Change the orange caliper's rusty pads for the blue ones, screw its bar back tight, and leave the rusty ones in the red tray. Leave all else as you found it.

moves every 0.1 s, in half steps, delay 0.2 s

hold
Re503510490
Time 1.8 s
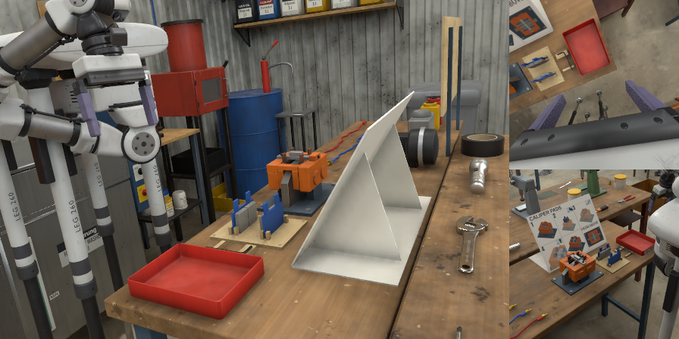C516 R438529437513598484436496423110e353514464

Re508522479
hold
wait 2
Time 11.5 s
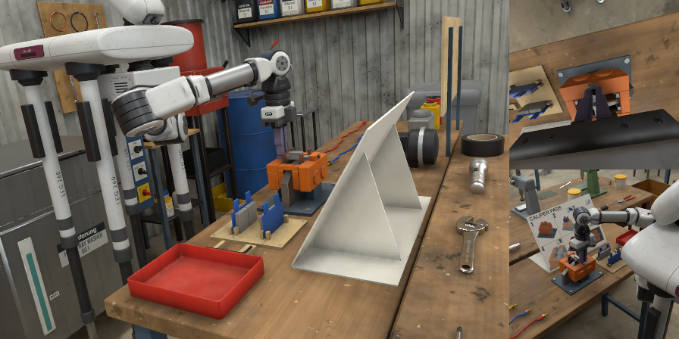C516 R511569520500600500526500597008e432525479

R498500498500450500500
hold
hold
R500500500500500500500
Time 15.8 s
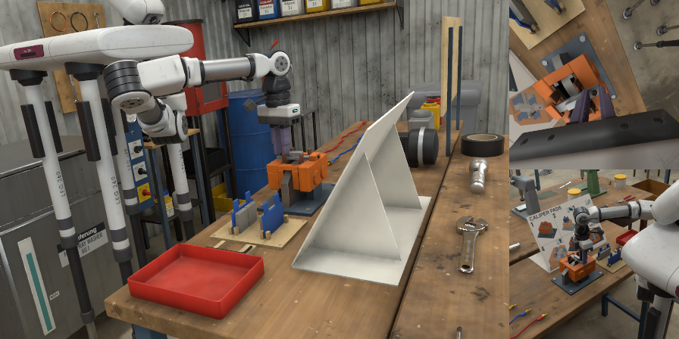C516 R511569519499600500430499571018e428510484

R500500500500498500482
hold
hold
hold
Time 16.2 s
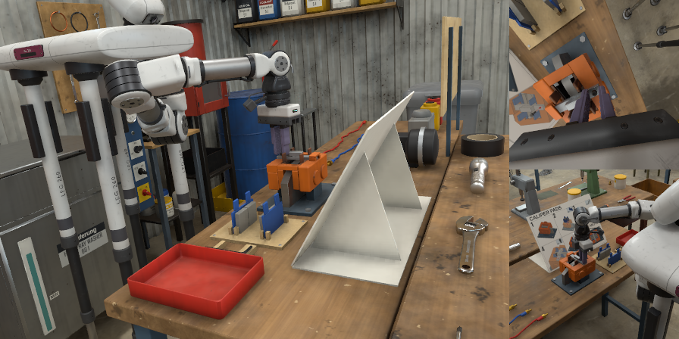C516 R511569519499600500429499571017e428510484

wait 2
R502500500500498498500
R502500500500460500500
R502500500500412500500e511544481
R500500500500384500500
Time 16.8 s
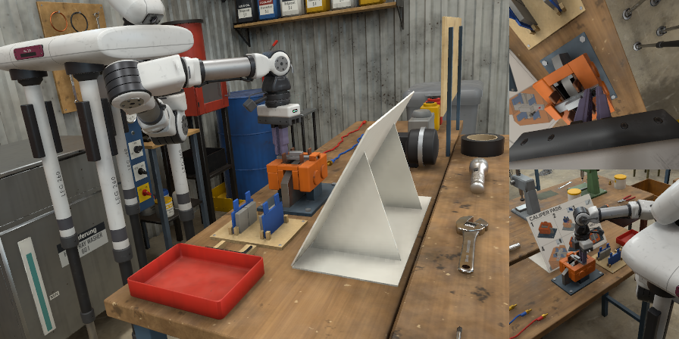C516 R511569519499600500427499569009e428511483

R500500500500376500500
R500500500500374500500
R500500500502374500500
R498500500502374500500e506524494
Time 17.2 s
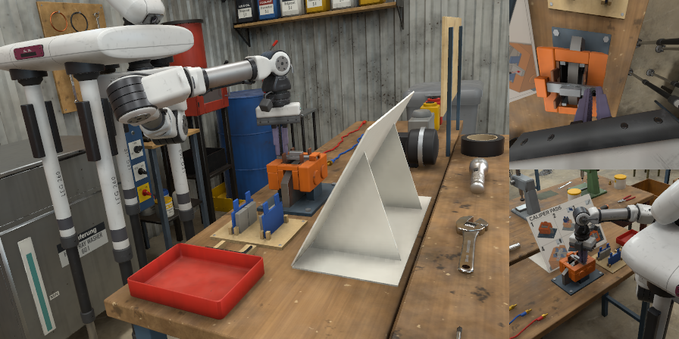C516 R511569519499600499400499494009e431522479

R498500500500374500500e500508498
R498500500500376500500e500496502
R498500500500376502500e502500500
R496500500500374502500e500500500
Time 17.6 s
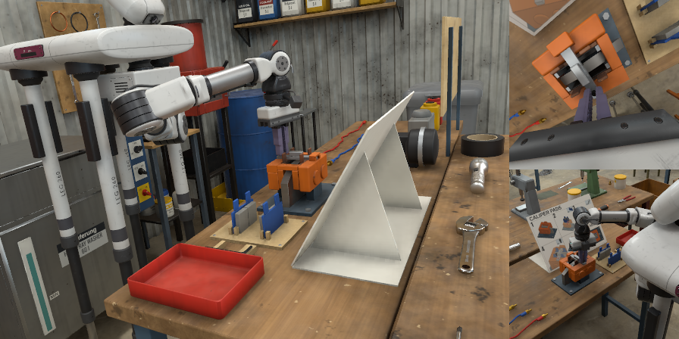C516 R511569520500600500452500413009e432525478

R496500498498374502500e498492502
R496500498498374502500e498498500
R496500498500376502500e498494502
R496500498500376502500e500502500
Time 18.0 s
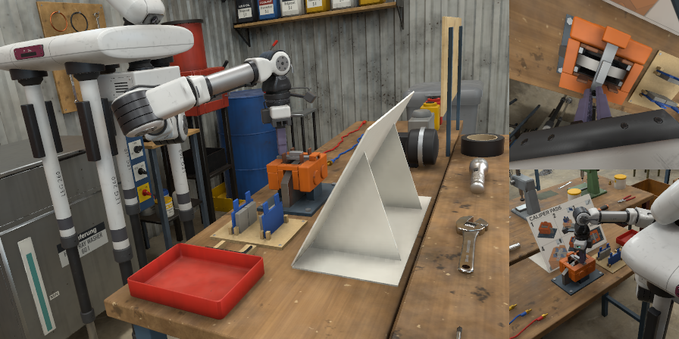C516 R511569520500600500527500404009e432525479

R496500496500376502500e498494502
R496500496498374502500e500500500
R498500496498374502500e498490502
R498500496498374502500e498502498
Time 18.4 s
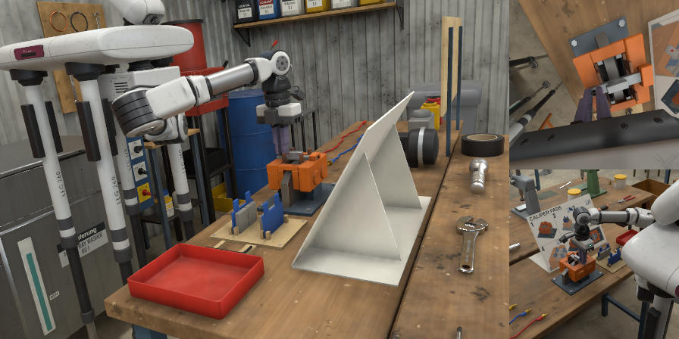C516 R511569520500600500592501461009e432525478

R498500496500376500500e498494502
R498500494500376500500e498508498
R500500496498376500500e498494502
R500500496498374500500e504504500
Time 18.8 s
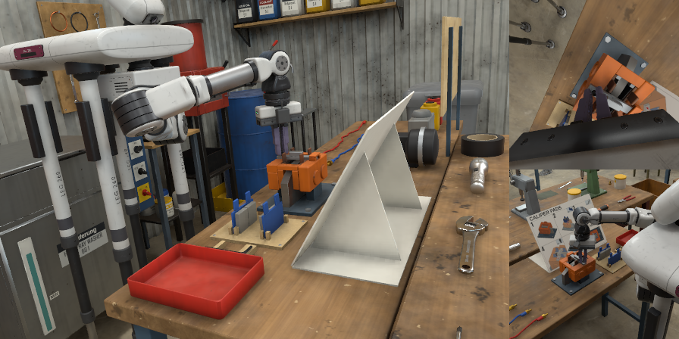C516 R511568520499600501588500547009e432525478

R500500496498374500500e500494502
R500500496498374500500e504508498
R500500496498378500500
R500500496500416500500
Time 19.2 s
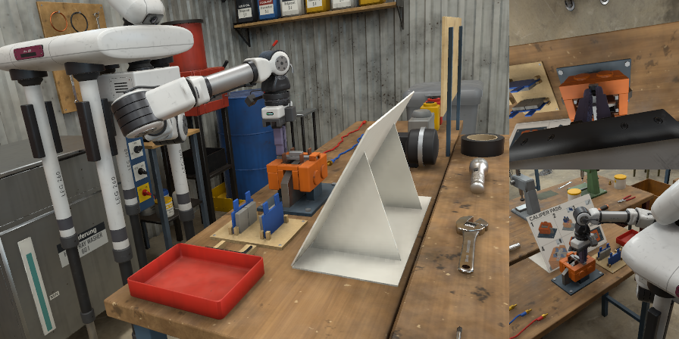C516 R511568520499600500518500598009e432526478

R500500498500464500500
hold
hold
R500500498498500500510
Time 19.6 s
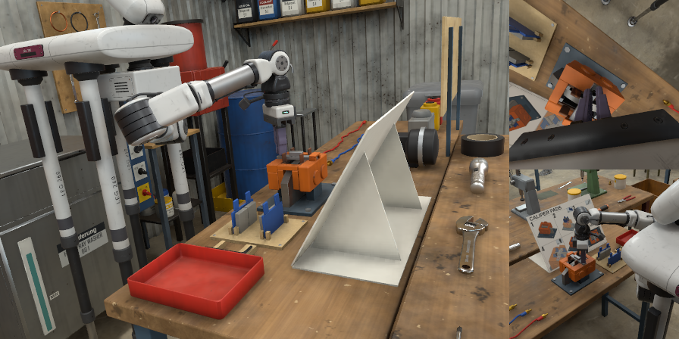C516 R511568520499600500470500595009e434530477

R500500498498500500508
hold
hold
hold
hold
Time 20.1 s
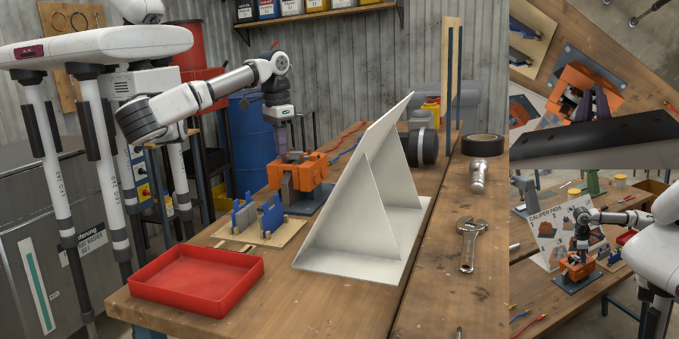C516 R511568520500600500470500595014e434530477

R500500500500518500500
R500500500500564500500e491470507
R502500500500606500500
R500500500500622500500
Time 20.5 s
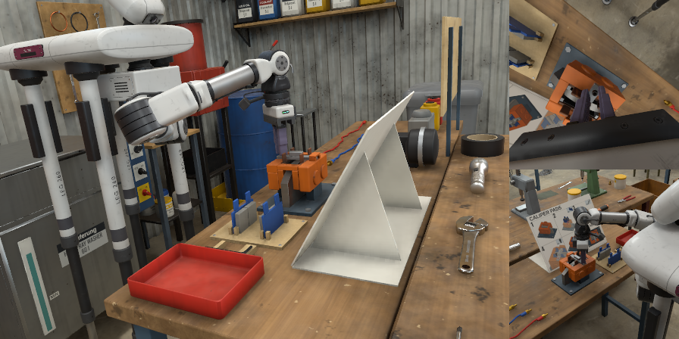C516 R511568519499600500488500599017e433528478

R500500500500624500500
R500500500500626498500e483444519
R500498502500626498500e489472509
R500498502500624498500e496486506
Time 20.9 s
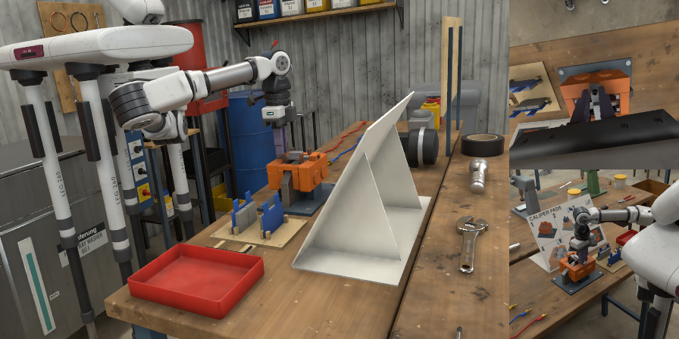C516 R511569519499600499560501580017e430517481

R502502500500624498500e500502500
R500500498500626500500e500504498
R500500500500626500500e500498500
R500500500500626498500e498504498
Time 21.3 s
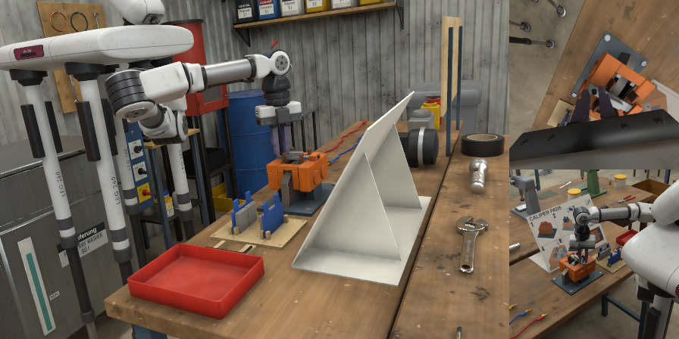C516 R511569519499600499600501503017e430516481

R500500500500626498500e498498502
R500500500500626500500e500504498
R500500500500624500500e502498500
R500500502500624500500e500500500
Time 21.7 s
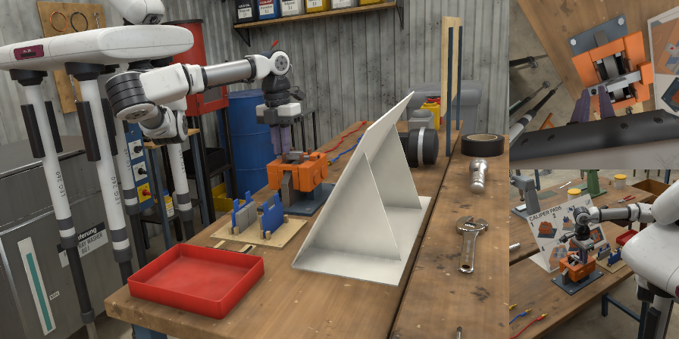C516 R511568519499600500565500424017e429516482

R500500500500626500500e500502500
R500500500500626498500e498498502
R500500500498626498500e500504498
R500500500500624500500e500498500
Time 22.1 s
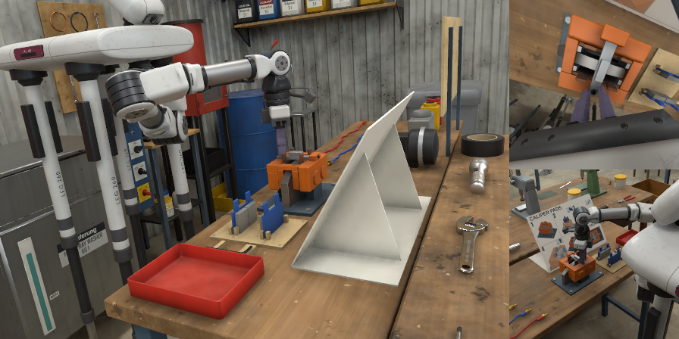C516 R511568519499600500481500402017e429516482

R500500500500624500500e502502498
R500500500500626500500e502500500
R500500500500626500500e500500500
R500500500500626500500e502502500
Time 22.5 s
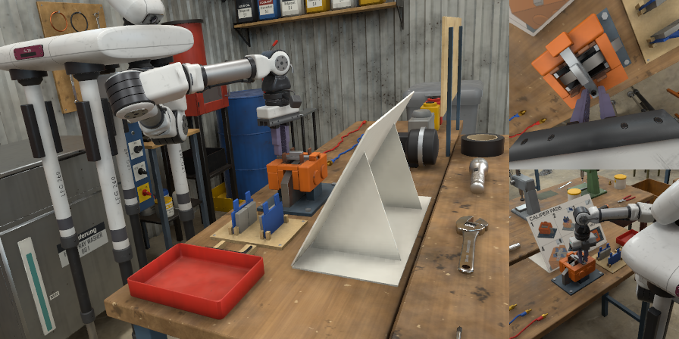C516 R511568519499600500412499452017e430516481

R500500500500626500500e498494502
R500500500500624500500
R500500500500606500500
R500498500498562500500
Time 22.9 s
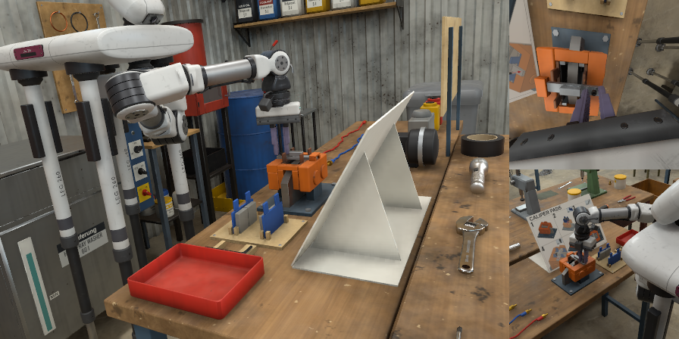C516 R511568519499600500408499539017e429513482

R500500500
hold
hold
R500500500500500500483
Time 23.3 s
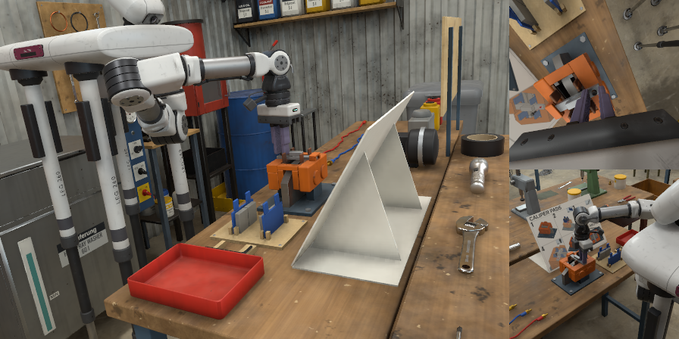C516 R511568519499600499429500571017e428509484

hold
hold
hold
hold
hold
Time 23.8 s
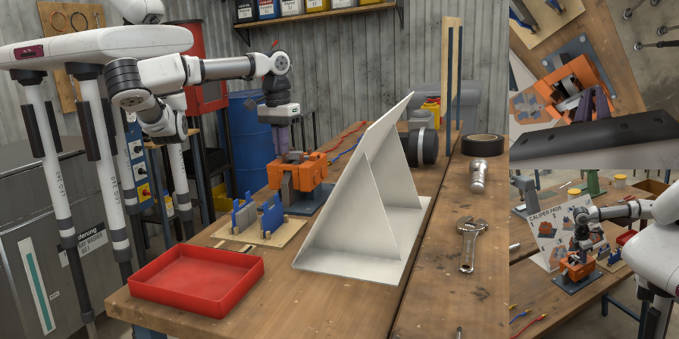C516 R511568519499600499429500571008e428509484

R500500500500480500500
R500500500500436500500e507538482
R500500500502396500500
R500500500502378500500
R500500500500374500500
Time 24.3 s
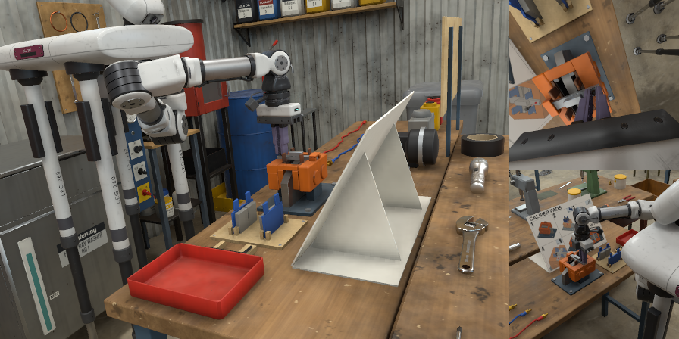C516 R511568519499600499412499547008e430515482

R500500500500374500500
R498500500500376500500e509534491
R498500500500376502500e502518494
R498500500500374502500e500494502
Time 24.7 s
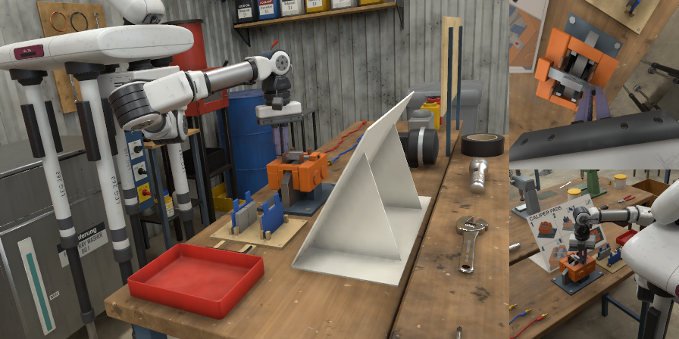C516 R511568519499600500408499461008e432525479

R498500500500374502500e502500500
R498500498500376502500e500494502
R498500498500376502500e500506498
R498500498500374502500e500494502
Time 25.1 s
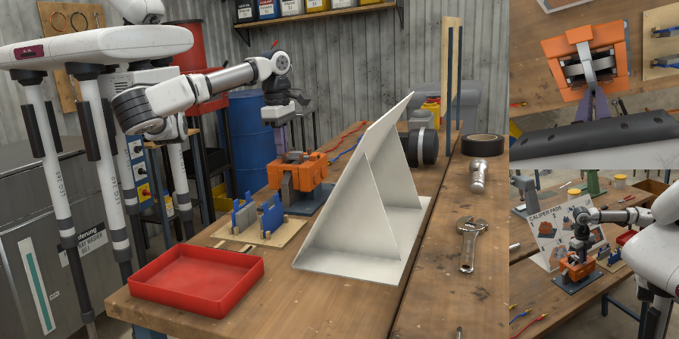C516 R511568520500600500472500404008e432525479

R498500498500374502500e498498500
R498500498500376500500e496492502
R498500498500376500500e500502500
R498500496500374502500e498498500
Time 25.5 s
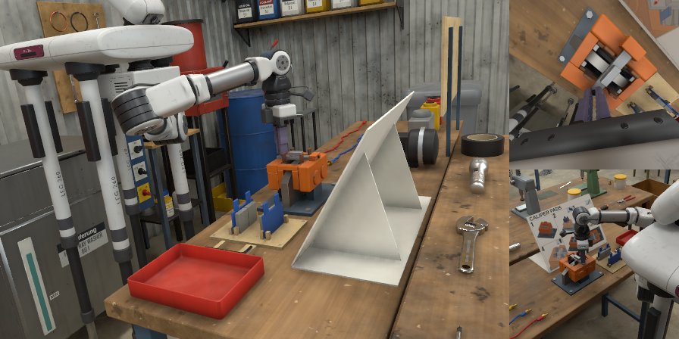C516 R511568520499600500557500418008e432525479

R498500496500374502500e502506498
R498500496498376500500e498496502
R498500496498376500500e496492502
R498500496498376500500e498494502
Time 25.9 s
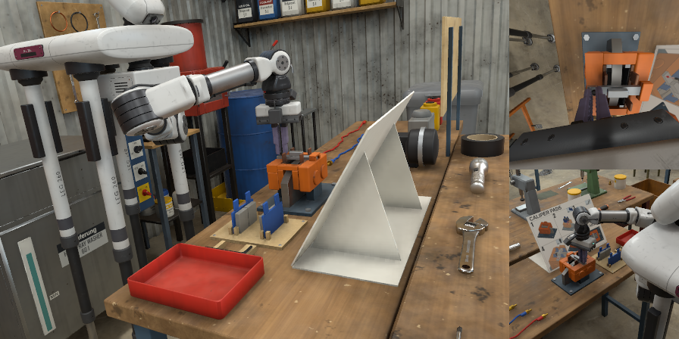C516 R511568520499600500600501493008e432525478

R498500496500374502500e500498500
R500500496500374502500e500498500
R500500496498376500500e498500500
R500500496498376500500e500500500
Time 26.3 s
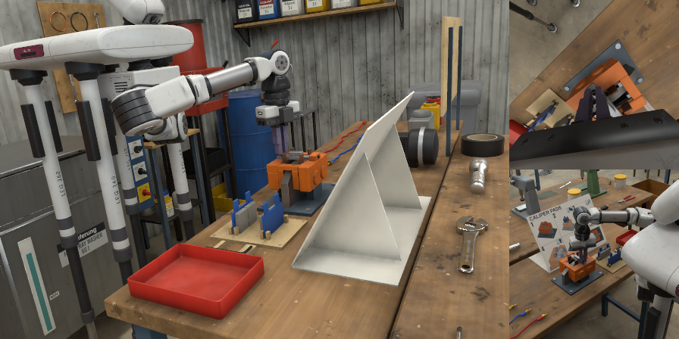C516 R511568520499600501568500574008e432525478

R500500496498376500500
R500500498500394500500
R500500498500438500500
hold
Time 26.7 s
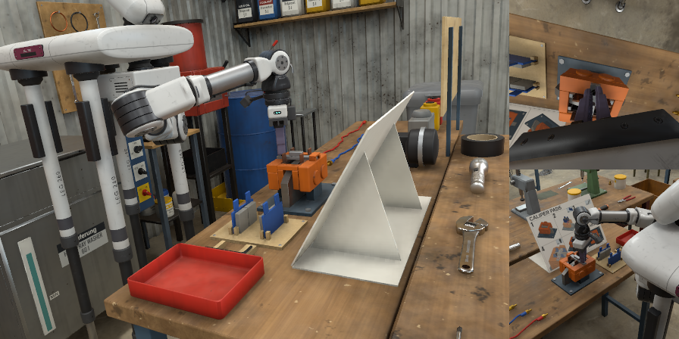C516 R511568520499600500487500599008e434529478

hold
R500500498498502500510
hold
hold
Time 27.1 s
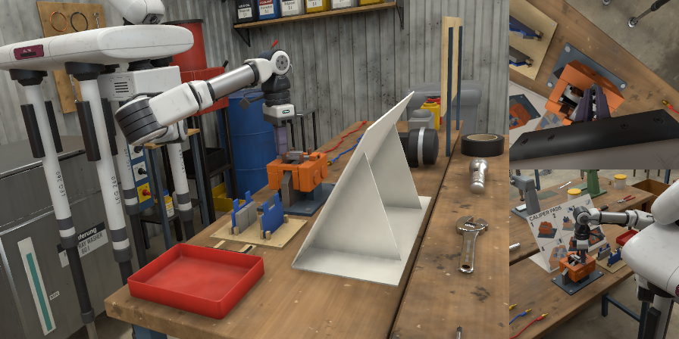C516 R511568520499600500470500595008e434530477

R500500498500500500500
hold
hold
R500500500500504500500
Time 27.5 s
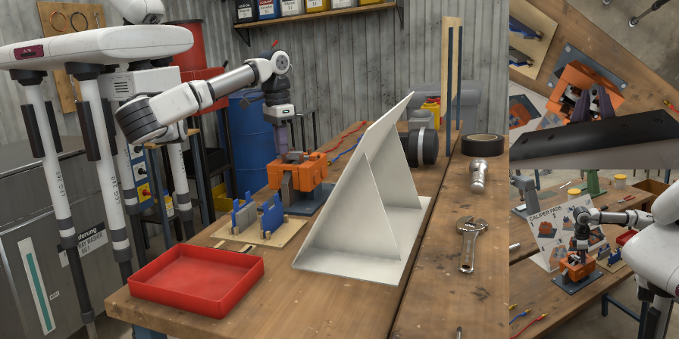C516 R511568519499600500470500595018e434530477

R500500500500540500500e494476506
R500500500500588500500
R500500500500618500500
R500500502500624500500
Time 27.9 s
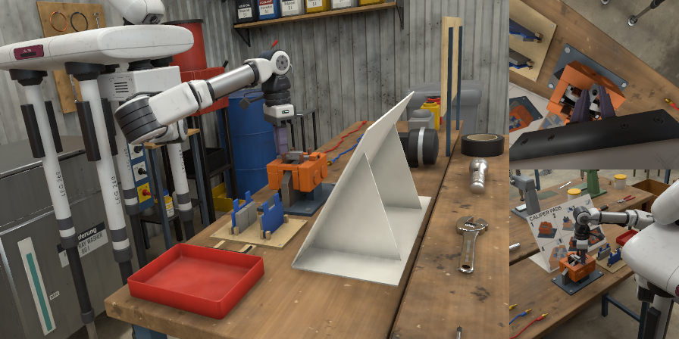C516 R511568519499600500488500599018e433526478

R500500500500624498500e484442521
R500500500500626498500e491466513
R500498500500626498500e496486506
R502500500500626500500e502504498
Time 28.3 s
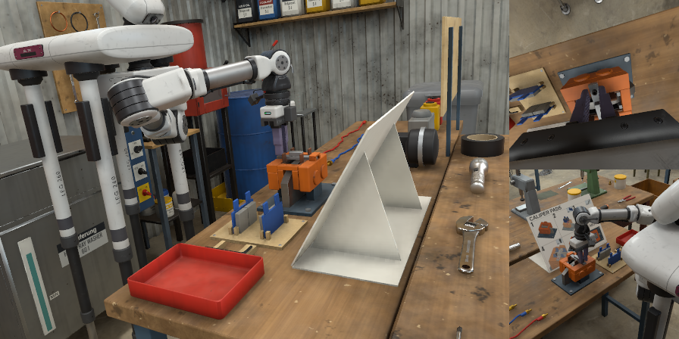C516 R511568519499600499569501572018e430516481

R500500500500624500500e502496502
R500500500500624500500e500504498
R500500500500626498500e500504498
R500502500500626498500e498500500
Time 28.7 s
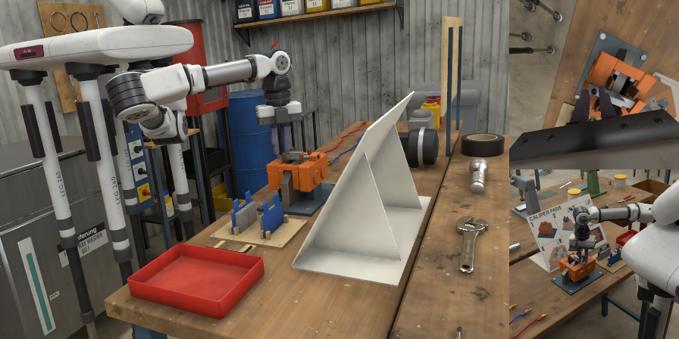C516 R511568519499600500600501492018e430516481

R500500500500626500500e498494502
R500500500500626500500e498490504
R500500500500624500500e500500500
R500500500500624500500e498496502
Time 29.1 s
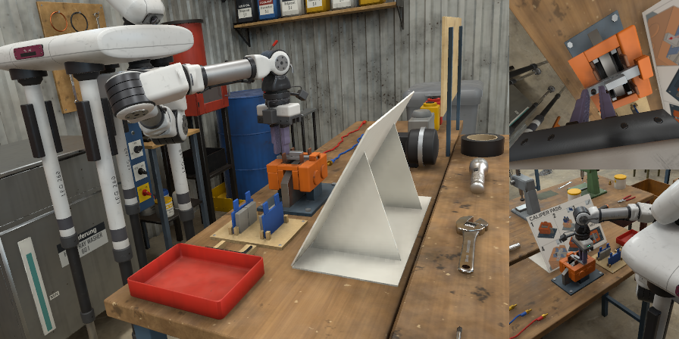C516 R511568519499600500556501417018e430515482

R500500500500626500500e500506498
R500500500498626500500e500500500
R500500500498626500500e500498500
R500500500500626500500e500504498
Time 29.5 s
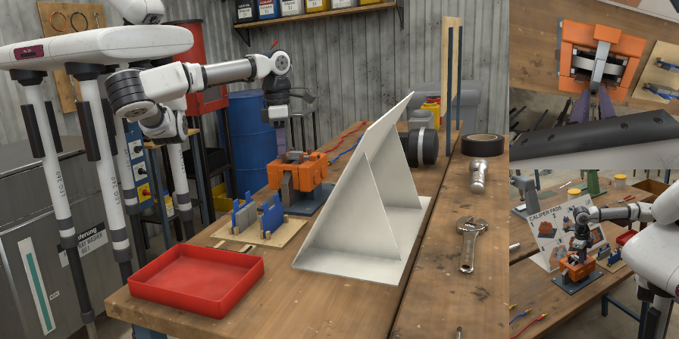C516 R511568519499600500470500405018e430516482

R500500500500624498500e500506498
R500500500500624498500e502508498
R500500500500626500500e500492504
R500500500500626500500e500494502
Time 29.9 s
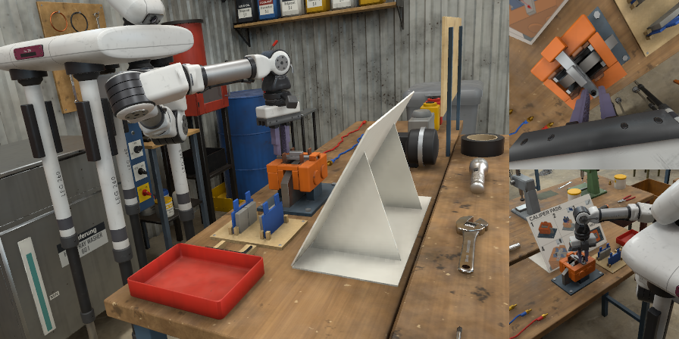C516 R511568519499600500407499463018e429516481

R500500500500626500500
R500500502500622500500e493460518
R500498500500586500500
R500498500500538500500
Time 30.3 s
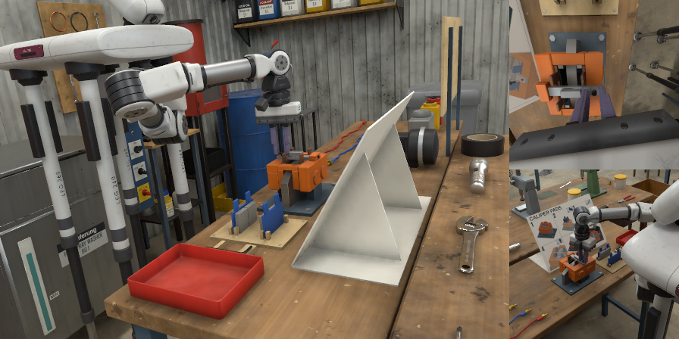C516 R511568519499600500419499558018e428511483

hold
hold
R500500500500498500482
hold
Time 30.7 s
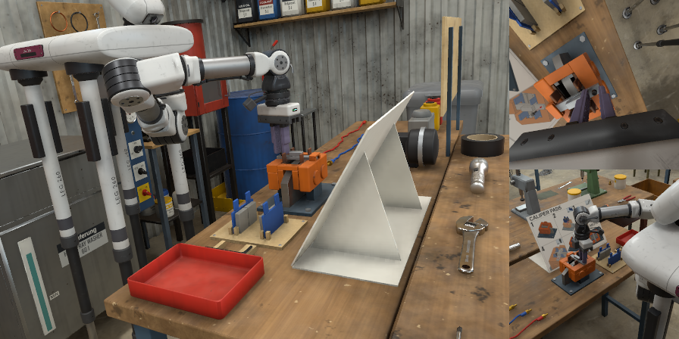C516 R511568519499600500429499571018e428509484

hold
hold
hold
hold
R500500500500498500500
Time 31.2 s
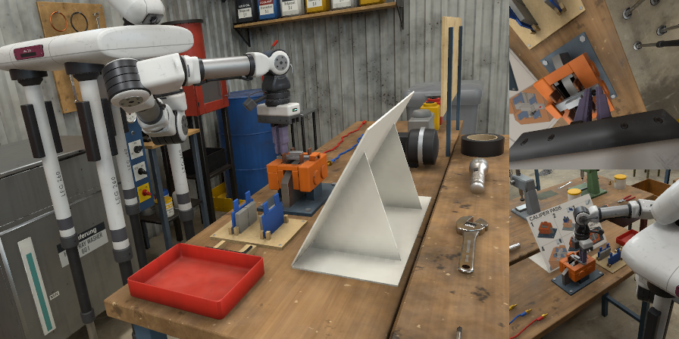C516 R511568519499600500429499571009e428509484

R500500500500460500500
R500500500500412500500
R500500500500384500500e516558477
R500500500500376500500
R500500500500376500500
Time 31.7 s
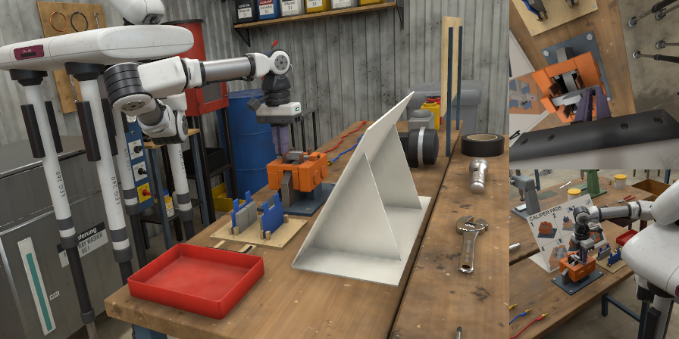C516 R511568519499600500407499538009e430516481

R498500500500376500500
R498500500500374502500e508518495
R498500500500374502500e504512496
R498500500500374502500e498498500
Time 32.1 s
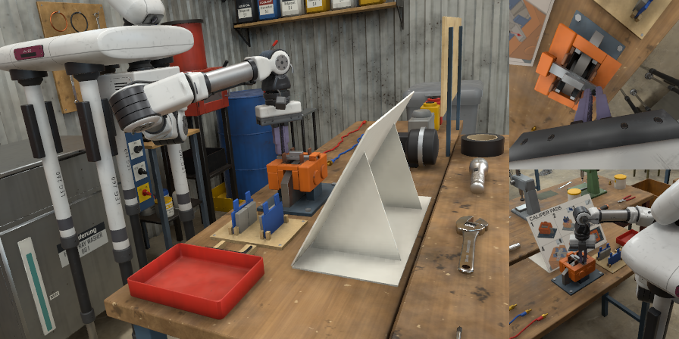C516 R511568520500600500412500452009e432525479

R498500500500376502500e496496500
R498500498500376502500e496490502
R498500498500374502500e498498500
R498500498500374502500e498498500
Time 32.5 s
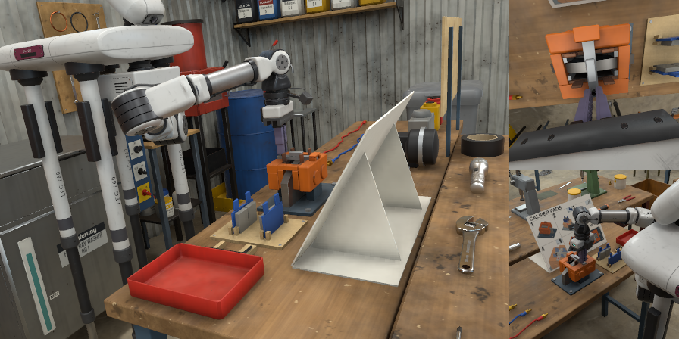C516 R511568520500600500482500402009e432525479

R498500498500376502500e502500500
R498500498500376500500e498500500
R498500498500374500500e496494502
R498500496498374500500e498500500
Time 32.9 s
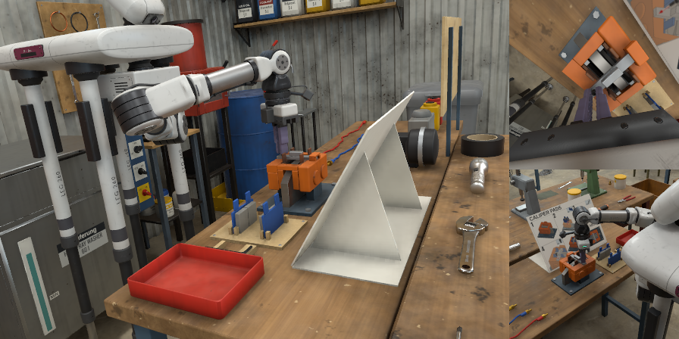C516 R511568520499600500566501425009e432525479

R498500496498376502500e498496500
R498500496498376502500e502500500
R498500496500376500500e498496502
R498500496500374500500e500502500
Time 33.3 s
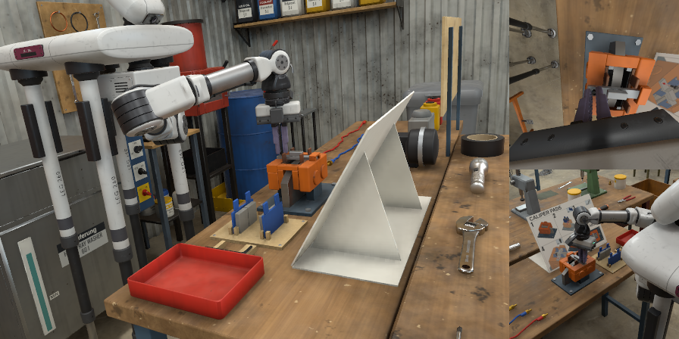C516 R511568520499600500600501504009e432525479

R500500496498374500500e496492502
R500500496498376500500e502502500
R500500496498376500500e500494502
R500500496500376502500e502504498
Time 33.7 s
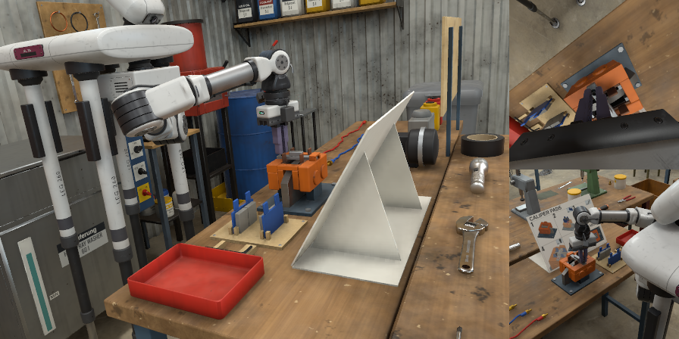C516 R511568520500600500559500580009e432525478

R500500496498378500500
R500500496498414500500
R500500498500462500500
hold
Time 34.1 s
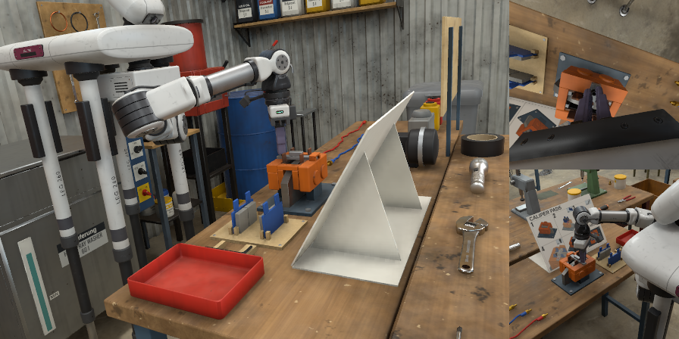C516 R511568520499600500478500598009e434529478

hold
R500502498498502500510
R500502498500502500509
hold
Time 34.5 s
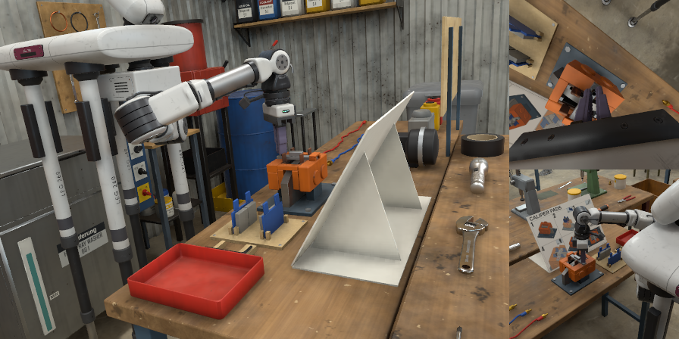C516 R511568520499600500470500595009e434529478

hold
hold
hold
R500498500498504500500
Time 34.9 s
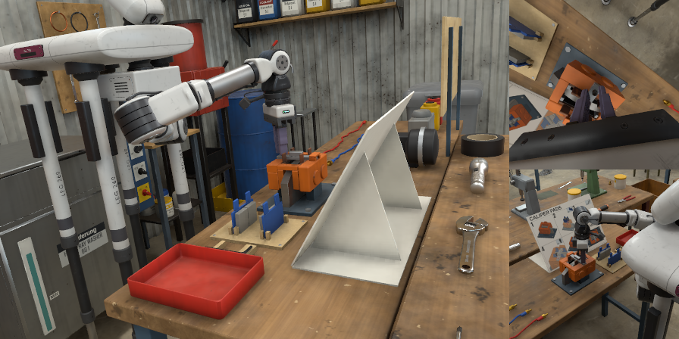C516 R511568519499600500471500596018e434530477

R500498500498540500500
R500500500500586500500
R500500500500616500500e483450513
R500500500500624500500
R500498502500626498500
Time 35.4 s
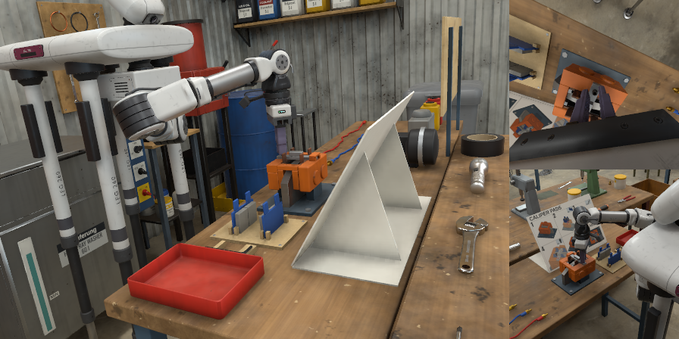C516 R511568519499600500510500600018e432523479

R500500500500626498500e489470511
R500500500500626498500e493480508
R500500500500626500500e500500500
R500500500500624500500e500498500
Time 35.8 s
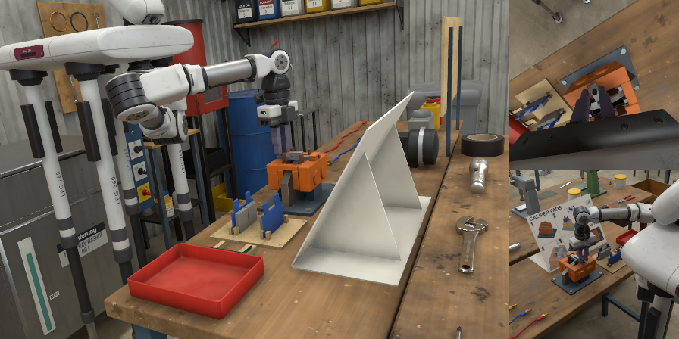C516 R511568519499600500584501555018e429516482

R502500500500624498500e500504498
R500500500500626498500e502502500
R500500500500626500500e500500500
R500500500500626500500e500504498
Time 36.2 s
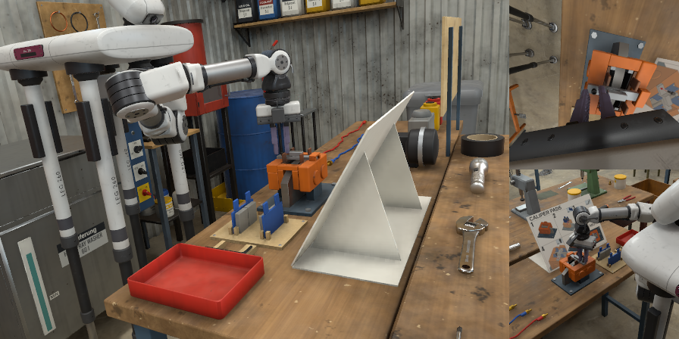C516 R511568519499600500595500469018e430516481

R500500500500624500500e498496502
R500500500500624498500e500502500
R500500500500626500500e500500500
R500500502500626500500e500498500
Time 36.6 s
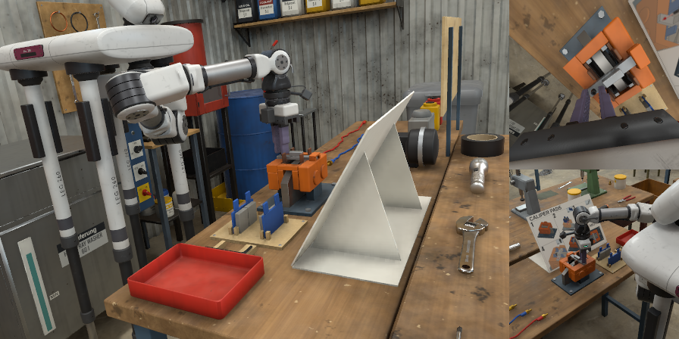C516 R511568519499600500536500407018e429516482

R500500500498626500500e502502498
R500500500498626500500e498498500
R500500500500626498500e498506498
R500500500500624500500e500496502
